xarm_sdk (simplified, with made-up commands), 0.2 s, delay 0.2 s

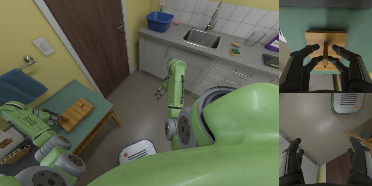R 381 -341 218, 0 0 -100, 0 100 0, 126, tips 18 -74 147, 18 74 147, -18 74 147, -18 -74 147. L 517 468 123, 9 -15 -98, 81 58 -1, 32, tips 18 24 146, 18 -24 147, -18 -12 147, -18 13 147. Base. Camera 99 -24 808, 51 -20 -84, -36 -93 0
right.set_servo_cartesian([381.0, -341.4, 218.4, 180.0, -0.1, 180.0])
right.set_gripper_position(850)
right.move_thumb(18.4, -73.8, 146.7)
right.move_index(18.4, 73.6, 146.7)
right.move_middle(-18.4, 73.6, 146.7)
right.move_ring(-18.4, -73.6, 146.7)
left.set_servo_cartesian([516.6, 467.7, 122.5, -179.5, 10.0, 125.6])
left.set_gripper_position(215)
left.move_thumb(18.4, 24.0, 146.5)
left.move_index(18.4, -23.9, 146.5)
left.move_middle(-18.4, -12.5, 147.0)
left.move_ring(-18.4, 12.8, 146.9)
base.move(0.0, 0.0, 0.0)

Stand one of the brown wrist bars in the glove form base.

right.set_servo_cartesian([380.9, -341.4, 218.4, 180.0, 0.0, 180.0])
left.set_servo_cartesian([516.5, 467.8, 106.5, -179.6, 10.1, 125.7])
left.set_gripper_position(213)
left.move_thumb(18.4, 23.6, 146.6)
left.move_index(18.4, -23.6, 146.6)
left.move_middle(-18.4, -0.9, 142.3)
left.move_ring(-18.4, 1.2, 142.3)
base.move(-0.1, 0.0, 0.0)
